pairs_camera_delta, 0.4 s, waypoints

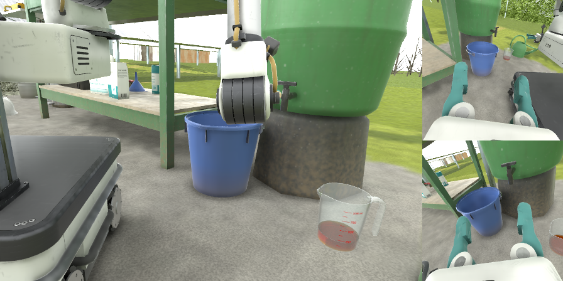R 89 -94 539, 22 -20 95, 97 11 -20, 72. L -565 -287 823, 99 11 2, -3 41 -91, 72. Camera 453, 4 -96 -29

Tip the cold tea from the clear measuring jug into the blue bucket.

R: position x=-2 y=+37 z=+11 | L: position x=-2 y=+37 z=+11 rotation rx=+0.1 ry=+0.0 rz=+0.0
